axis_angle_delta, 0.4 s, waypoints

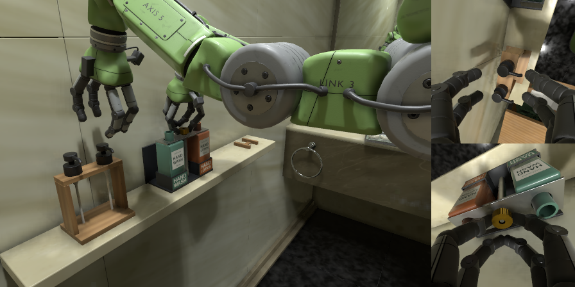R 615 -12 157, 32 -12 -94, 36 93 0, 20, tips 16 -18 146, 18 17 145, -18 6 146, -18 -3 146. L 587 234 232, 31 2 -95, -94 -15 -31, 59, tips 18 37 146, 18 -38 147, -18 -37 147, -18 37 146. Base. Camera 67 532 386, 58 -74 -35, -79 -61 -1

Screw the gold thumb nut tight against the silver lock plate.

right position: -0.1 -0.1 0.0; rotation: -0.02 0.01 -1.00 6.2; gripper: 0.5; thumb: 0.3 2.8 -1.4; index: -0.2 -3.6 -2.0; middle: 0.0 -3.6 -2.7; ring: 0.0 3.7 -2.8
left position: 0.0 0.0 0.0; gripper: 5.9; thumb: 0.0 0.0 0.0; index: 0.0 0.0 0.0; middle: 0.0 -0.1 0.0; ring: 0.0 0.0 0.0
base: 0.0 0.0 0.0
